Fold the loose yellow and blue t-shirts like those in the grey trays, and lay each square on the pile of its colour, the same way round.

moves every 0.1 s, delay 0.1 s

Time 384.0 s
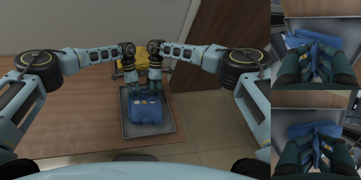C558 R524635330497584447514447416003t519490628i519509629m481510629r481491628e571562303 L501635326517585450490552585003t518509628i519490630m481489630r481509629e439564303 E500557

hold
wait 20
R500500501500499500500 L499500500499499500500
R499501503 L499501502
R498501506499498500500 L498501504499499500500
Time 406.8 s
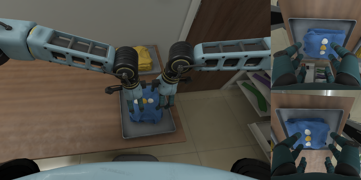C558 R528612312489599498515500401075t519454631i519545631m481545631r481455631e604539288 L501612308511599501484501599075t519546631i519455631m481455631r481545631e422536299 E500557

R516466498t500497500i500503500m500504500r500496500 L482466496t500503500i500497500m500496500r500503500
R519469498498500499500 L479470495499500500500e478486487
R521474498t500498500i500502500 L476475495498500501500t500502500i500497500r500503500
R522478497 L474478495
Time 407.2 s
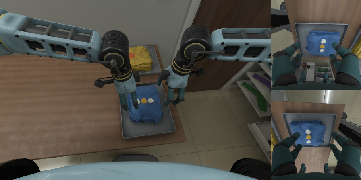C558 R534602311490599497515498401080t519451631i519548631m481548631r481452631e609536283 L494602307511599500485502599080t519549631i519452631m481452631r481548631e414531295 E500557

R524481496t500498500i500502500m500502500r500498500 L471480495t500502500m500498500
R526482496499500499500 L468482494i500498500
R528483495t500498500i500503500m500502500r500498500 L466484492499500500500t500502500i500498500m500498500r500502500
R530484495499500499500 L463485492
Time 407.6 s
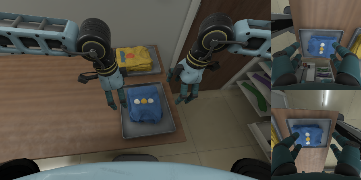C558 R543595310490599496515497401084t519450631i519550631m481550631r481450631e615536275 L484595305511599499485502599084t519550631i519450631m481450631r481550631e403530288 E500557

R532486494t500498500m500502500r500498500 L460486492498500501500t500502500i500498500m500498500r500502500
R534488493499500499500 L457488491
R535490493i500502500m500502500r500498500 L456490491i500498500m500498500r500502500
R534493492499500499500 L457493491
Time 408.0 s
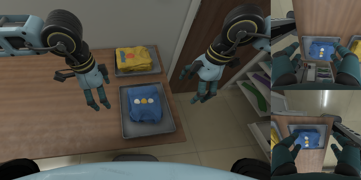C558 R555591309490599495515497401087t519448631i519551631m481551631r481449631e622539265 L469591302511599498485504599088t519552631i519448631m481448632r481551632e391532278 E500557

R531495493499500499500t500499500 L460496491499500501500t500501500
R525497494m500501500r500499500 L467498493
R519499496499500499500 L475499495499500501500
R511500497 L485500497
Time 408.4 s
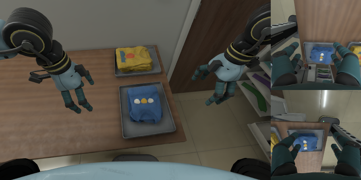C558 R565590307491599494515496401089t519447631i519553631m481552631r481448631e625542258 L458590300511599497485505599089t519553631i519448632m481448632r481552632e383537268 E500557

L493500498
hold
hold
hold
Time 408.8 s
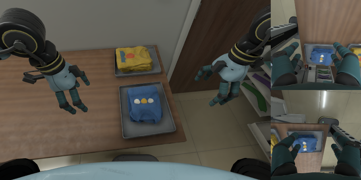C558 R566590307491599494515495401089t519447631i519553631m481553631r481447631e626542257 L456590300511599497485505599089t519553631i519448632m481448632r481552632e382538266 E500557

hold
hold
hold
hold
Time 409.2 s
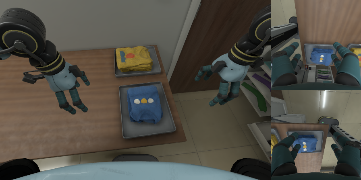C558 R566590307491599494515495401089t519447631i519553631m481553631r481447631e626542257 L456590300510599497485505599089t519553631i519448632m481448632r481552632e382538266 E500557

hold
hold
hold
hold
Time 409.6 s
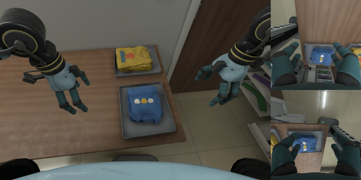C558 R566590307491599494515495401089t519447631i519553631m481553631r481447631e626542257 L456590300510599497485505599089t519553631i519448632m481448632r481552632e382538266 E500557

done
